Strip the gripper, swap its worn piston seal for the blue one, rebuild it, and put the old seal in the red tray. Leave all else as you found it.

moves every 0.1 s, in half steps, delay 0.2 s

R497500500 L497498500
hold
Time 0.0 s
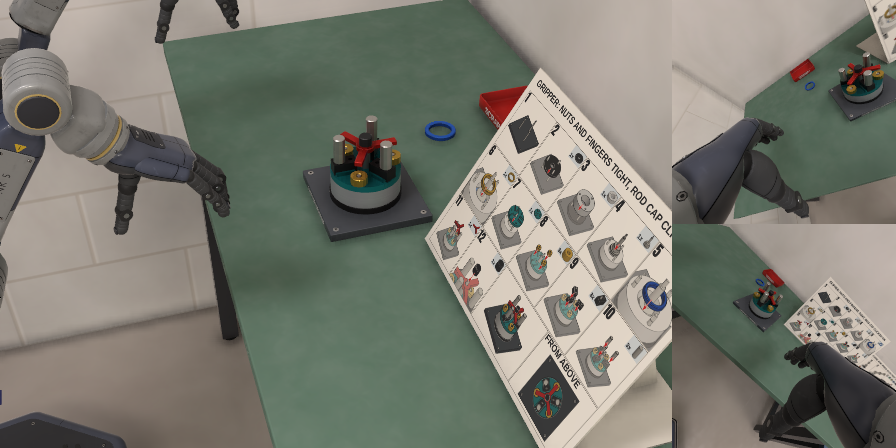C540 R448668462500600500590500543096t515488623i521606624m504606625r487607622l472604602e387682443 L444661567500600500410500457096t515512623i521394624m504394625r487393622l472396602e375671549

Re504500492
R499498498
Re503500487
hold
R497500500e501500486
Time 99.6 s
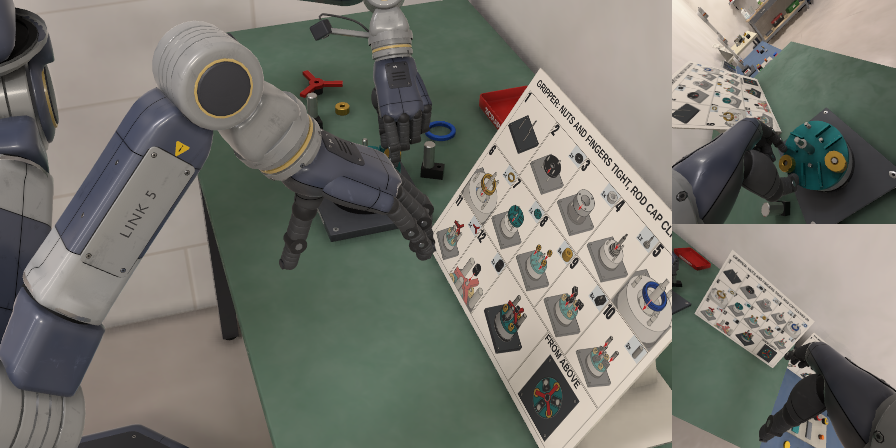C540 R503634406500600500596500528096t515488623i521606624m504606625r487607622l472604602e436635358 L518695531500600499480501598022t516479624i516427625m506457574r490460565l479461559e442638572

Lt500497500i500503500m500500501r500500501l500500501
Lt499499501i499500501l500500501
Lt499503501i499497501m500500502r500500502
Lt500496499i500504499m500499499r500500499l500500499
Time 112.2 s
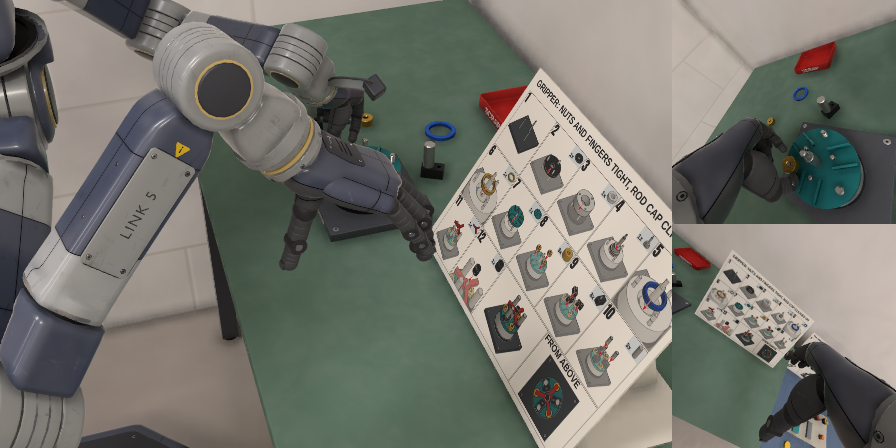C540 R503635406500600500596500528096t515488623i521606624m504606625r487607622l472604602e436635358 L502695537501600502458502409025t515481624i515426626m506456566r490459559l478459552e431660562

L525498518502512499500t501495500m500499503r500500502l500500502
L522500526502512499500t501493500m500500502r500500502
L518502537500510500500t500490500r500500502l500500502
L504502546500510500500t498489500r500500502
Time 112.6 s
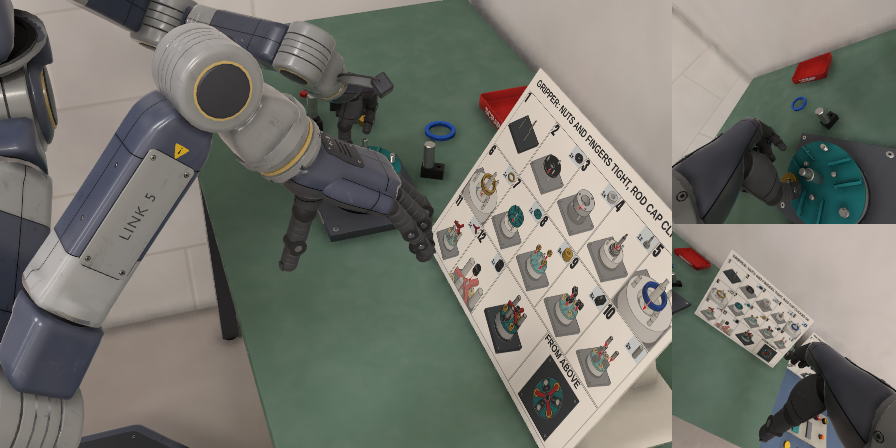C540 R503635406500600500596500528096t515488623i521606624m504606625r487607622l472604602e436635358 L507694540502600505452505413035t515490624i515424626m506456573r490459563l478460557e433657564

L473500543500512500500t496492499
L453500518499512498500t499499500r500501502l501501501
L455502480500512497500t500503500
L476504455502512499500e498506494
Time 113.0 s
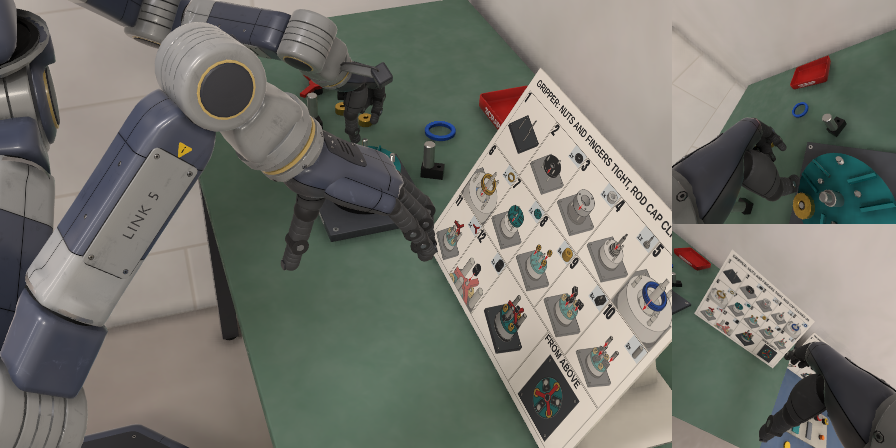C540 R504635406500600500596500528096t515488623i521606624m504606625r487607622l472604602e437635358 L508694548502600505445505417024t515479624i515424626m506457574r490459565l478460559e428657569

L500502453501512502500e520494489
L519498463500512500500e525490490
L527496476497512500500t505502500
L528494490499510498500t509498501
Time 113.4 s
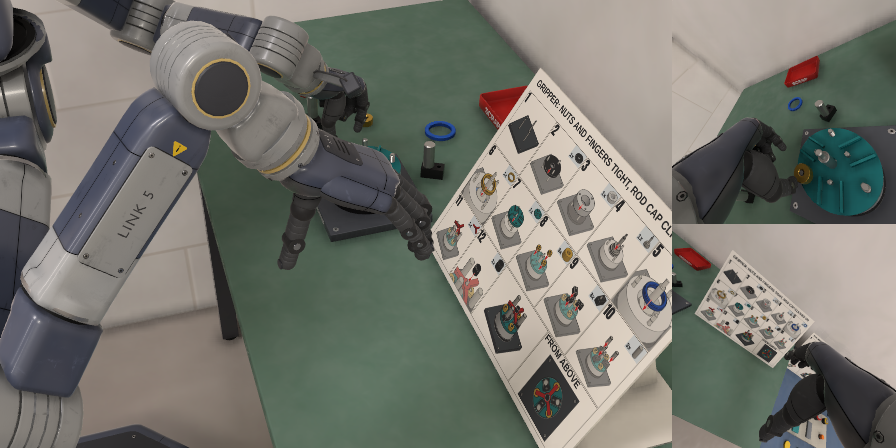C540 R503634406500600500596500528096t515488623i521606624m504606625r487607622l472604602e436635358 L502695541503600505438506422026t511481624i515424626m506457574r490460566l479461559e425659569

L529496504500508500500t510494500
L528498521500504500500t507491500
L528500537t504489500
L513500547t500490499
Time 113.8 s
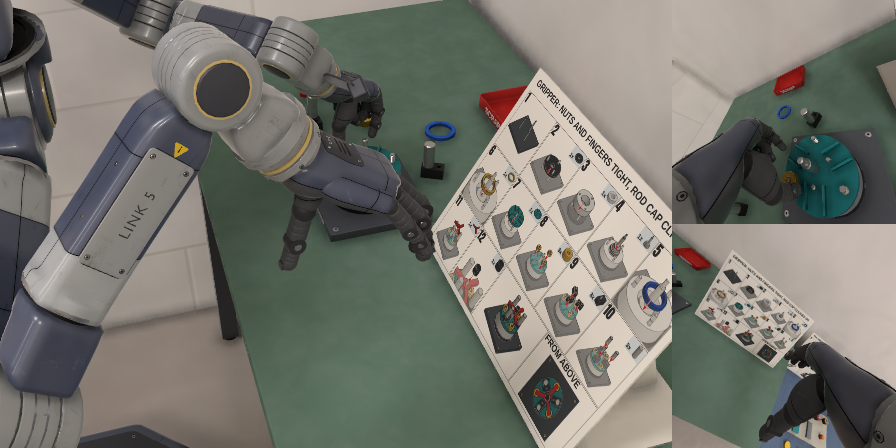C540 R503635406500600500596500528096t515488623i521606624m504606625r487607622l472604602e436635358 L508694538503600504431505428035t515490625i515424626m506457574r490460566l479461559e429657568

L478498546t498496500
L453500528t496501500e455512524
L451502491t496503500e471512509
L468504461e497510490
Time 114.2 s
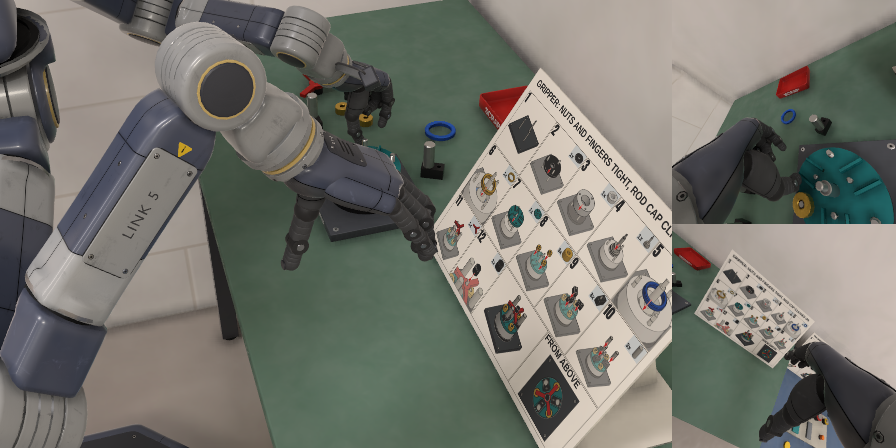C540 R504635406500600500596500528096t515488623i521606624m504606625r487607622l472604602e436635358 L510694546503600504431505428024t519479624i515424626m506457574r490460566l479461559e425657571

L493502454t499502500
L511500463
L522496477
L528496490t509499501
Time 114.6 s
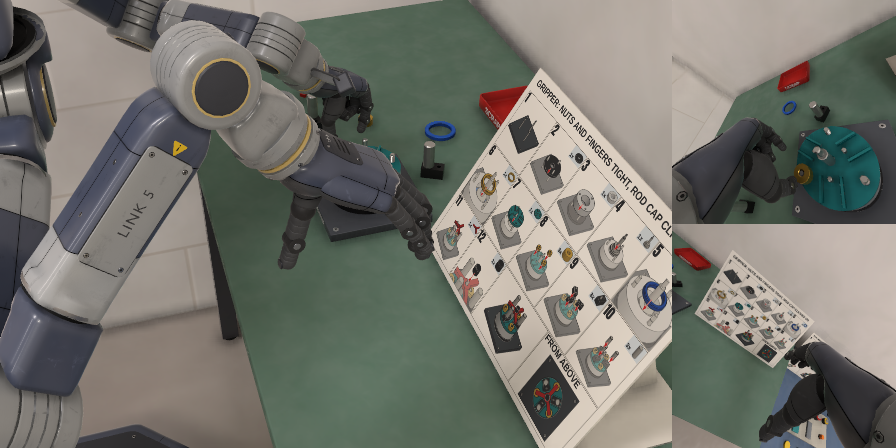C540 R503634406500600500596500528096t515488623i521606624m504606625r487607622l472604602e436635358 L503695541504600504431506428026t510481624i515424626m506457574r490460566l479461559e423659570

L529496504t510495501
L529498520t509491500
L528500537t505488500
L513500547t501488499
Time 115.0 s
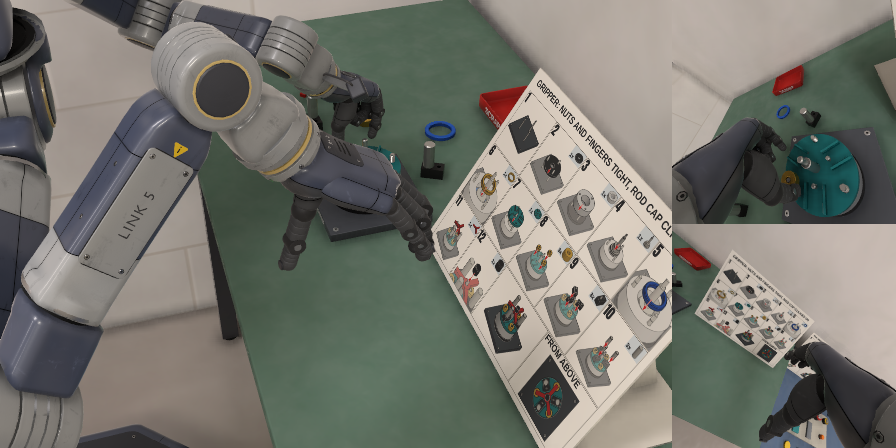C540 R503635406500600500596500528096t515488623i521606624m504606625r487607622l472604602e436635358 L507694538503600504431505428036t515491625i515424626m506457574r490460566l479461559e428657568

L480498548t498494499e468502527
L454498530t497498500e458510524
L451502488t496502500e471514506
L467504460t497504500
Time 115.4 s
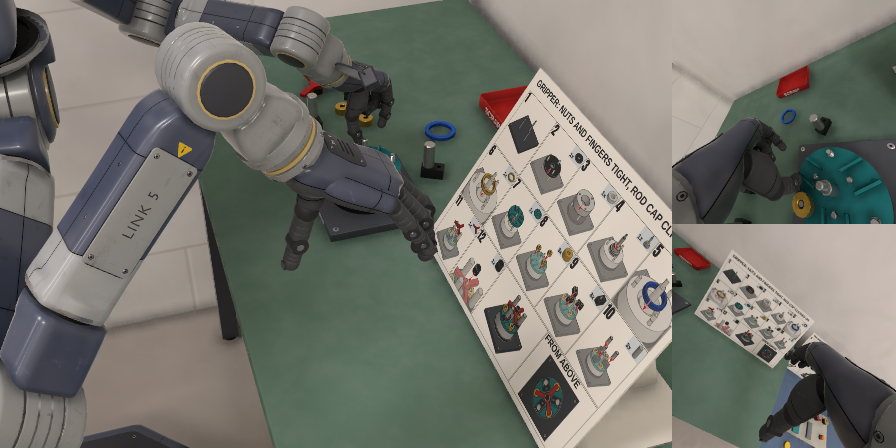C540 R504635406500600500596500528096t515488623i521606624m504606625r487607622l472604602e436635358 L510695546503600504431505428024t520479624i515424626m506457574r490460566l479461559e425657571

L492502455t498503500
L512500461500502500500t500505501
L522496474t505505501
L530494489t509501501
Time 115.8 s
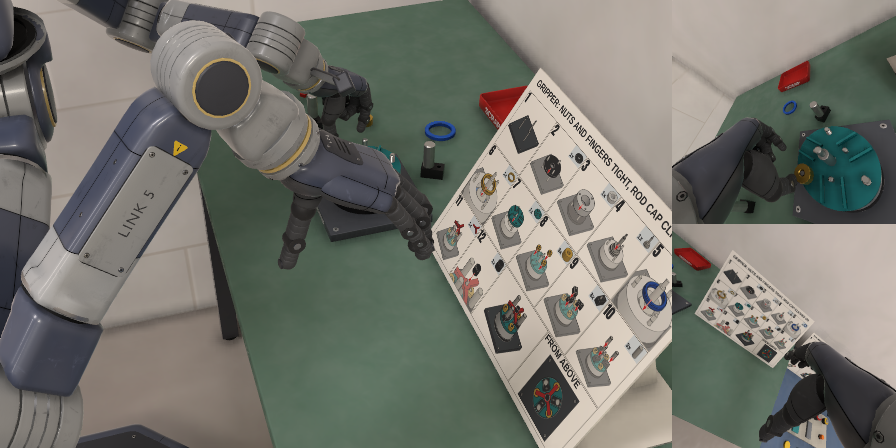C540 R503634406500600500596500528096t515488623i521606624m504606625r487607622l472604602e436635358 L503695542504600504431506428024t511479623i515424626m506457574r490460566l479461559e423659570

L531496503t510496501
L529498520t509491500
L528498537t505489500
L513498547t501488499
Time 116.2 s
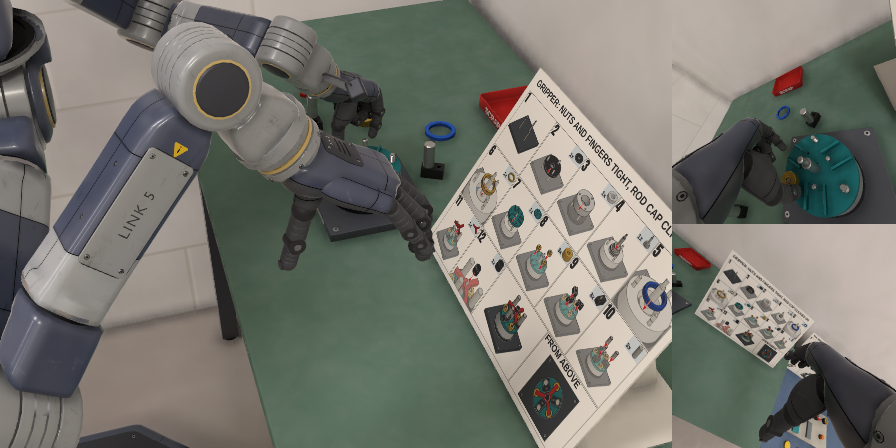C540 R503634406500600500596500528096t515488623i521606624m504606625r487607622l472604602e436635358 L507694538504600504430505429037t513492625i515424626m506457574r490460566l479461559e428658568

L480498548t498492499e469502525
L454500530t496499500e459508523
L453502490t496502500
L467504460
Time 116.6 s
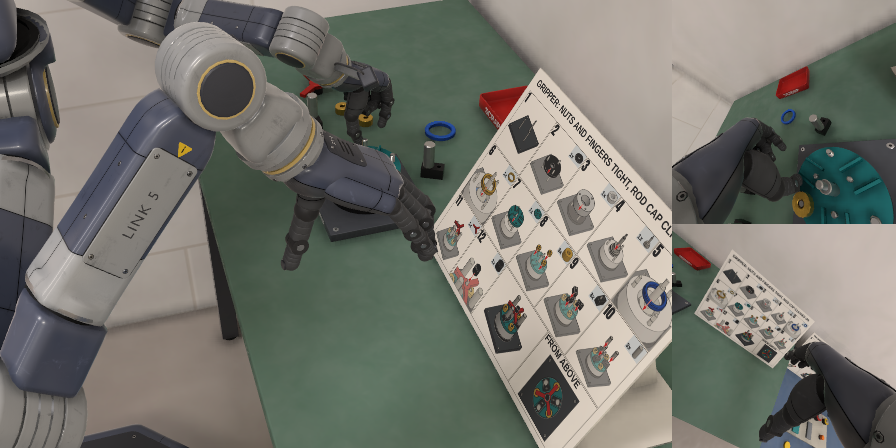C540 R504635406500600500596500528096t515488623i521606624m504606625r487607622l472604602e436635358 L510694546504600504431505428025t520480624i515424626m506457574r490460566l479461559e425657571

L493502454t498502500
L512500461t500504501
L522496474t505504501
L527494488t510501501
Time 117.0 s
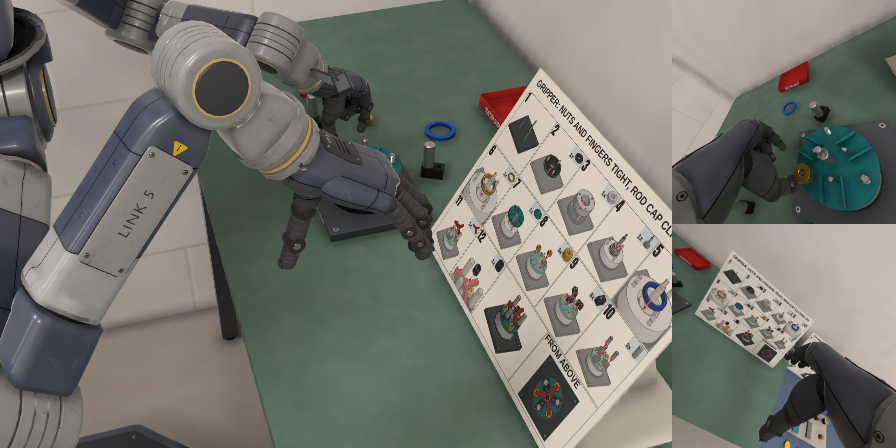C540 R503634406500600500596500528096t515488623i521606624m504606625r487607622l472604602e436635358 L503695541504600504431506428025t510480624i515424626m506457574r490460566l479461559e422660570

L529494504t511496500
L529496520t509491500
L528498537t504489499e509484511
L514498545t500488499
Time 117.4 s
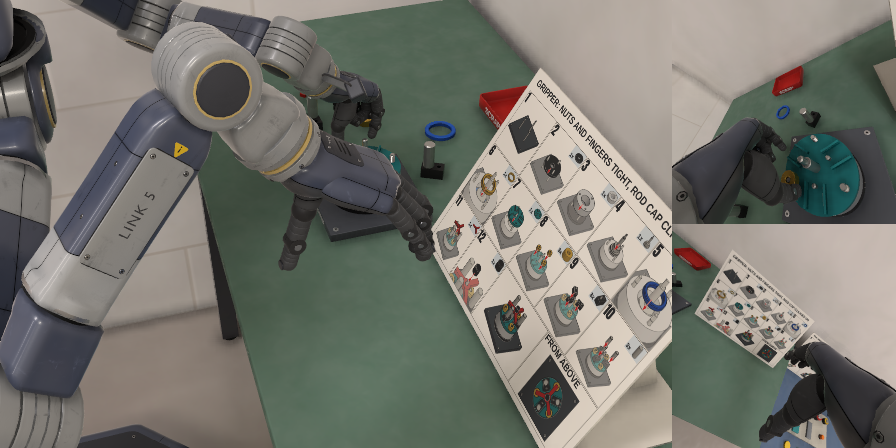C540 R503634406500600500596500528096t515488623i521606624m504606625r487607622l472604602e436635358 L507695538504600504430505429037t513492625i515424626m506457574r490460566l479461559e428658568

L480498548t498492499
L454498530t496500500
L451502491
L467504460t497504501
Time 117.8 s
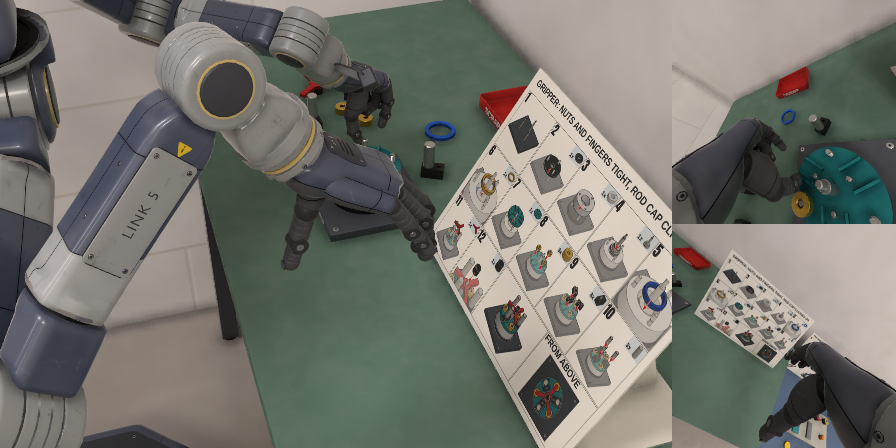C540 R504635406500600500596500528096t515488623i521606624m504606625r487607622l472604602e436635358 L509694546504600504431505428025t519480624i515424626m506457574r490460566l479461559e425657571

L493504454e523500484
L509502464
L509500480
Lt507499500
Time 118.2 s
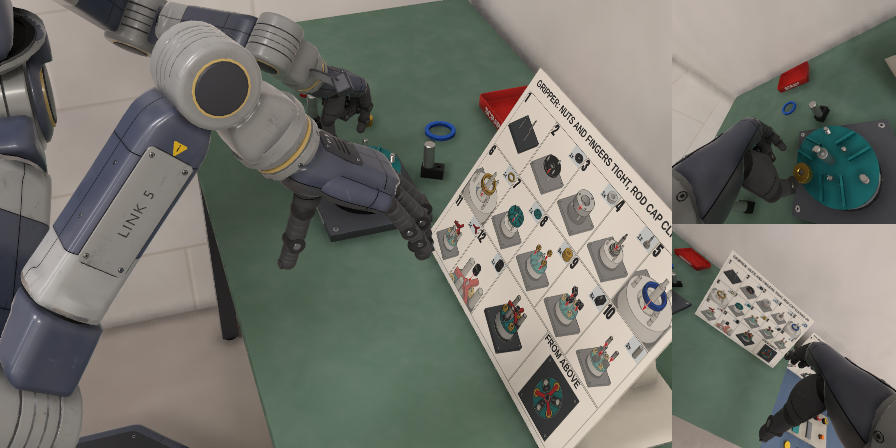C540 R503634406500600500596500528096t515488623i521606624m504606625r487607622l472604602e436635358 L502695542504600504431506428026t513481624i515424626m506457574r490460566l479461559e422660570

L503498500t507497500
Lt507496500
Lt506495500
Lt506494500
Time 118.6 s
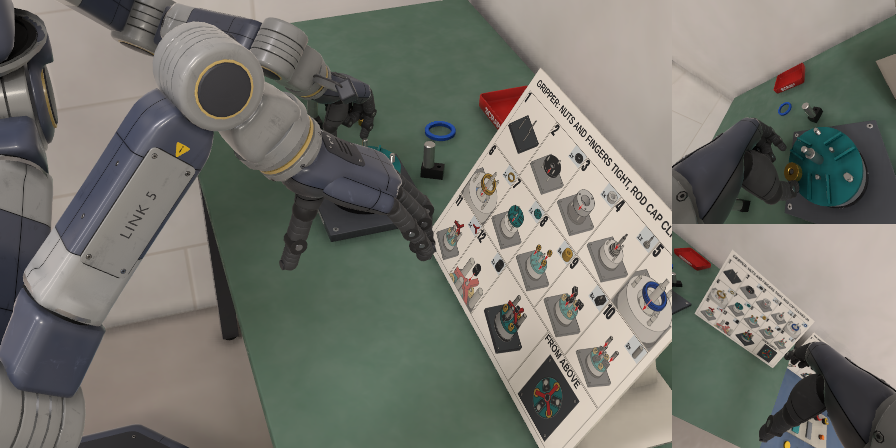C540 R503635406500600500596500528096t515488623i521606624m504606625r487607622l472604602e436635358 L504695538504600504430505428032t513487625i515424626m506457574r490460566l479461559e424660569

Lt505493499
L512496498500504500500t504492499
L523492497500508500500t503492499
L530492501500510497500t502491499
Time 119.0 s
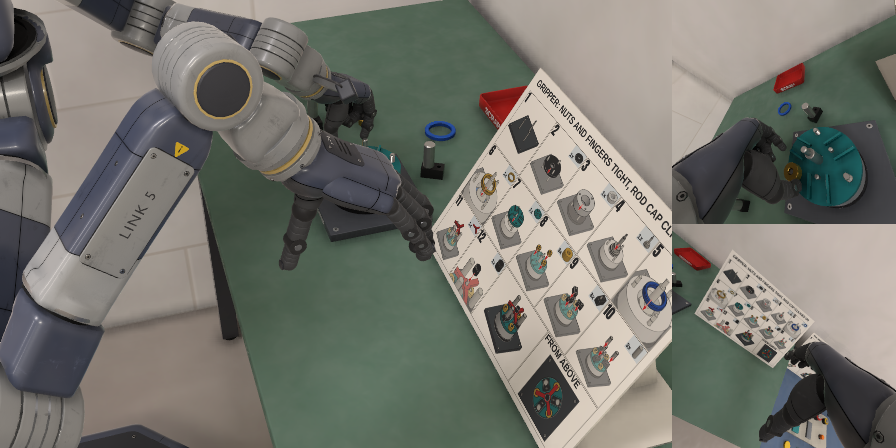C540 R503634406500600500596500528096t515488623i521606624m504606625r487607622l472604602e436635358 L504695538504600504430505428031t516486625i515424626m506457574r490460566l479461559e425660569

L529496513500510497500
L529496528500506500500t499490499
L526498541500502500500
L498498545t496497500
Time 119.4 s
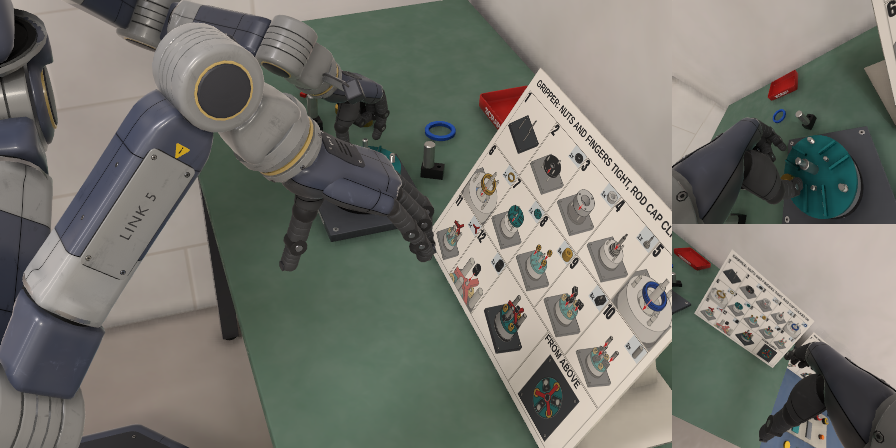C540 R503635406500600500596500528096t515488623i521606624m504606625r487607622l472604602e436635358 L508695537504600504426506433031t519486624i515424626m506457574r490460566l479461559e427658569

L466498544t497504501e456506526
L451500509t498506501e461512516
L454504473e482514497
L477504457
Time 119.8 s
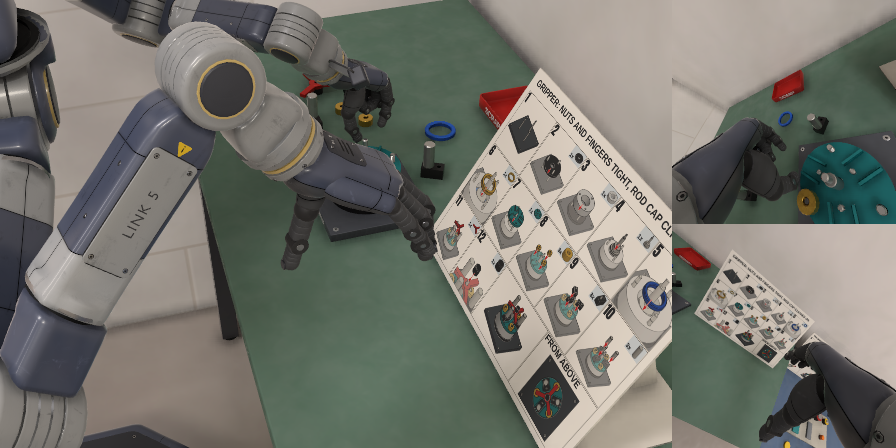C540 R504635406500600500596500528096t515488623i521606624m504606625r487607622l472604602e436635358 L510694546504600504425505434022t517477624i515424626m506457574r490460566l479461559e422657573

L503502459
L519498469
L526494481
L529494497t508496500
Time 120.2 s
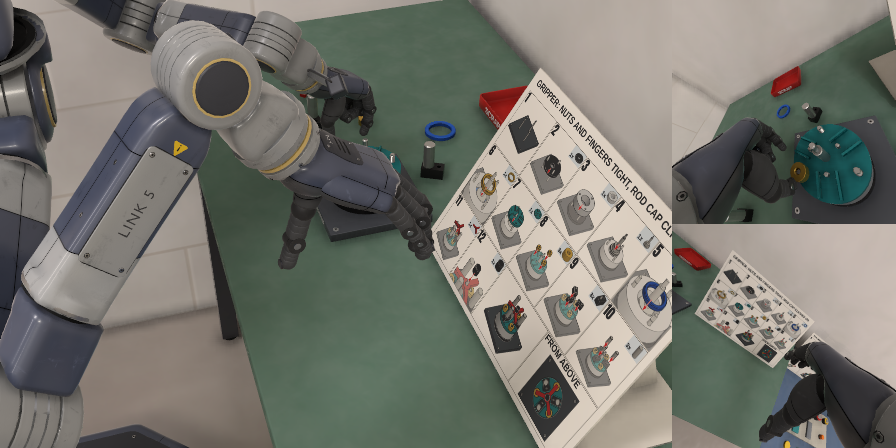C540 R503634406500600500596500528096t515488623i521606624m504606625r487607622l472604602e436635358 L503695541504600504425506434027t511482624i515424626m506457574r490460566l479461559e422660571

L529496510t508491500
L530496527t505488500
L527498542t502487499
L498498551t498487499e481494521
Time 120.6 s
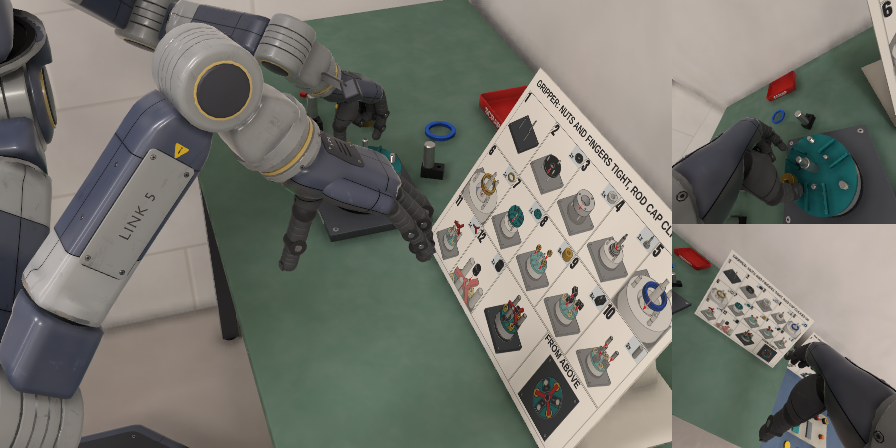C540 R503635406500600500596500528096t515488623i521606624m504606625r487607622l472604602e436635358 L509695537504600503424505435036t517491625i515424626m506457574r490460566l479461559e426658569

L464498545t497497500e458504527
L452500511t497503500
L456504472t497505500
L479504455
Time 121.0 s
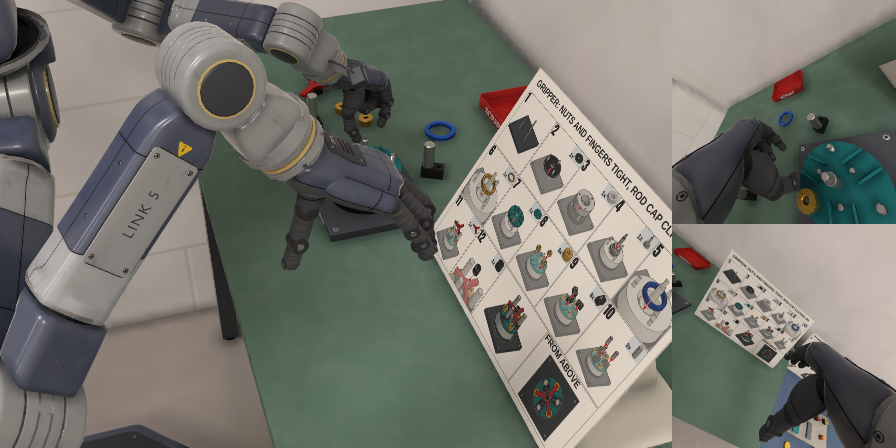C540 R504635406500600500596500528096t515488623i521606624m504606625r487607622l472604602e436635358 L510694546504600504425505434023t518478624i515424626m506457574r490460566l479461559e422657573

L504500458t499502500
L519498469
L525494480t507500501
L526494500t507495501
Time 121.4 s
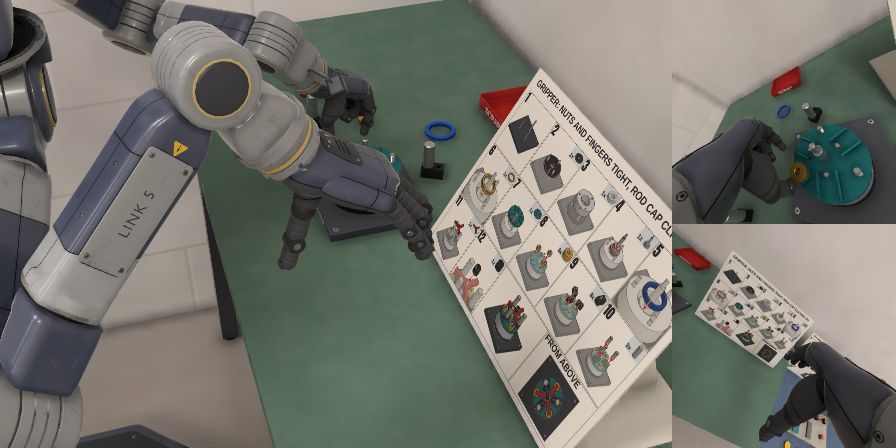C540 R503634406500600500596500528096t515488623i521606624m504606625r487607622l472604602e436635358 L503695541504600504425506434027t511482624i515424626m506457574r490460566l479461559e421660570

L526496512t504493500
L522498505t501492500
L518498490t498493500e525488492
L492498478t497498500e512496495
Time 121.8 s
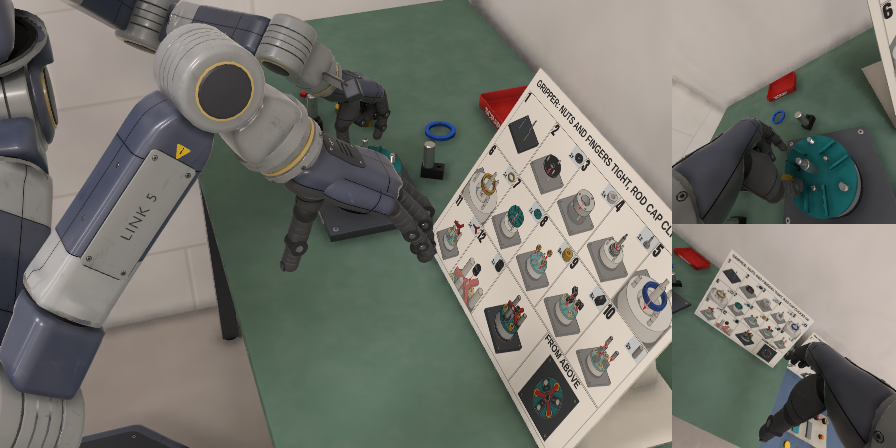C540 R503635406500600500596500528096t515488623i521606624m504606625r487607622l472604602e436635358 L508694537504600504425505435032t518487625i515424626m506457574r490460566l479461559e426658568

L461498475t497497500i500504500e490510498
L450502492495500504500t498497499r500500499
L453504513492500509500t499499500i500503500r499500500
L470504517
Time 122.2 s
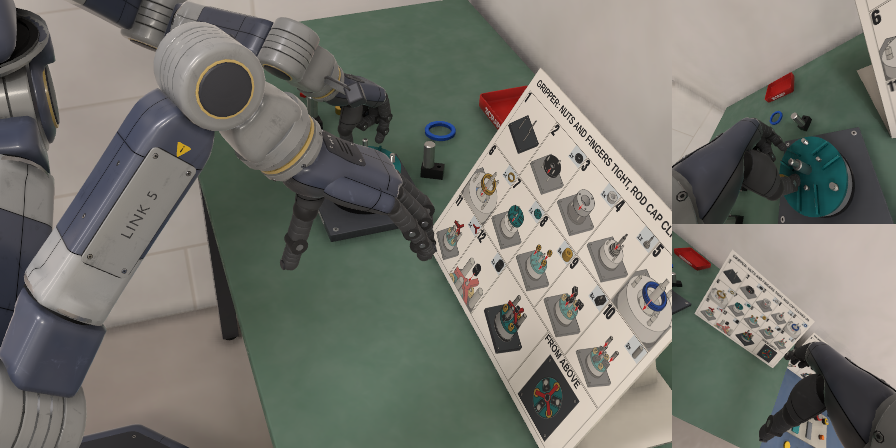C540 R503635406500600500596500528096t515488623i521606624m504606625r487607622l472604602e436635358 L508694534504600504425506434025t516480625i515424626m506457574r490460566l479461559e428658567

hold
hold
Lt500496500i500504500
L497498500t500494500i500505500
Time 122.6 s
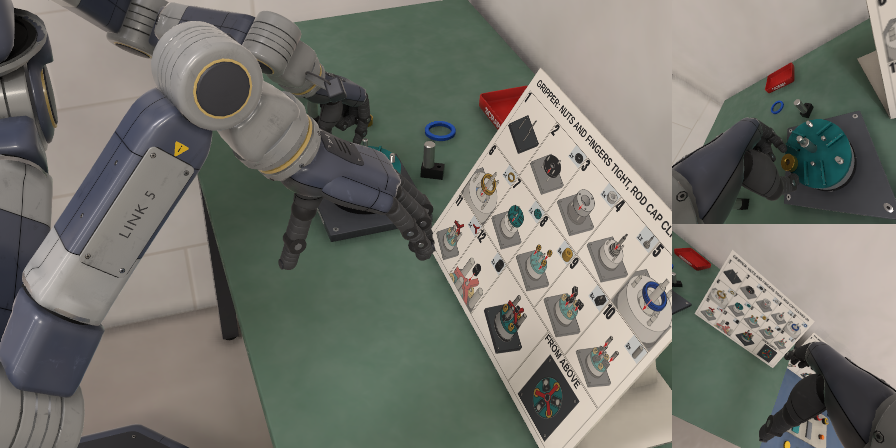C540 R503634406500600500596500528096t515488623i521606624m504606625r487607622l472604602e436635358 L501695536500600500425500434022t515479625i515427626m506457574r490460566l479461559e422661569

Li500506500
Lt500495500i500506500
Lt500495500i500506500
Lt500495500i500506500
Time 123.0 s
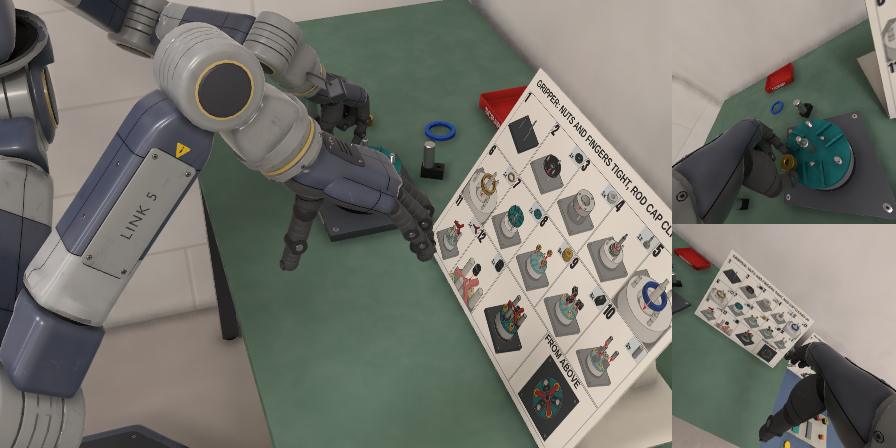C540 R503635406500600500596500528096t515488623i521606624m504606625r487607622l472604602e436635358 L501695535500600500425500434015t515474625i515431626m506457574r490460566l479461559e423660569

Lt500497499i500504499
Lt500493498i501507498m500500499r500499498l500500499
Lt501489496i502511496m500500497r501500497l500500497
Lt501488496i502512496l501500497
